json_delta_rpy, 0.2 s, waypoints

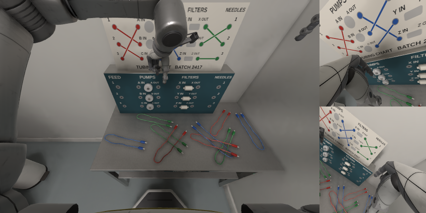R 412 -385 611, 0 0 -100, 100 0 0, 73, tips 9 -10 133, 17 112 134, 7 47 80, -11 44 71. L 571 -7 432, 5 -7 -100, -88 -47 -1, 40, tips 12 -11 134, 17 -88 136, 6 -47 80, -10 -43 71. Base. Head 0 46. Camera 136 -3 686, 69 0 -72, 0 -100 0

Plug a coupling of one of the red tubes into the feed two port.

{"right": {"position": {"x": -1.1, "y": 1.2, "z": 0.4}, "rotation": {"roll": -0.1, "pitch": -0.1, "yaw": 0.0}, "thumb": {"thumb_x": 0.0, "thumb_y": 0.2, "thumb_z": 0.1}, "index": {"index_x": 0.2, "index_y": 0.3, "index_z": 0.6}, "middle": {"middle_x": 0.0, "middle_y": 0.0, "middle_z": -0.1}, "ring": {"ring_x": 0.0, "ring_y": 0.0, "ring_z": -0.1}}, "left": {"position": {"x": -20.0, "y": -40.0, "z": -120.0}, "rotation": {"roll": -5.7, "pitch": -6.9, "yaw": 16.0}, "grip": 0.21, "thumb": {"thumb_x": 2.0, "thumb_y": -13.1, "thumb_z": 0.0}, "index": {"index_x": -0.9, "index_y": 12.4, "index_z": 0.1}, "middle": {"middle_x": 0.0, "middle_y": 0.0, "middle_z": -0.1}, "ring": {"ring_x": 0.0, "ring_y": 0.0, "ring_z": -0.1}}, "base": {"forward": 0.7, "left": -0.3, "turn_left": 0.0}, "head": {"pan": -0.5, "tilt": -0.1}}
